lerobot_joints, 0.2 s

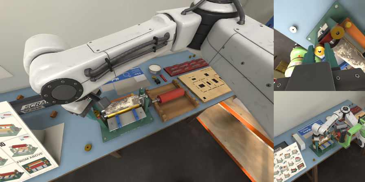R joints 22 98 -92 124 95 -84 53, 724 238 160, 1 0 -100, 74 -67 0, 26. Torso joints 363. Base. Head -25 50. Camera 512 162 480, 58 -27 -76, -43 -91 0
{"j1.pos": 22.2, "j2.pos": 97.9, "j3.pos": -91.7, "j4.pos": 123.5, "j5.pos": 95.3, "j6.pos": -84.1, "j7.pos": 52.8, "grip.pos": 27, "t1.pos": 362.6, "forward.pos": 0.0, "left.pos": 0.0, "turn_left.pos": 0.0, "pan.pos": -25.2, "tilt.pos": 49.8}

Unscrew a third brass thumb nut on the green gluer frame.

{"j1.pos": 22.1, "j2.pos": 97.1, "j3.pos": -90.9, "j4.pos": 123.4, "j5.pos": 95.4, "j6.pos": -85.5, "j7.pos": 24.4, "grip.pos": 0, "t1.pos": 362.0, "forward.pos": 0.1, "left.pos": -0.1, "turn_left.pos": 0.0, "pan.pos": -25.1, "tilt.pos": 49.8}
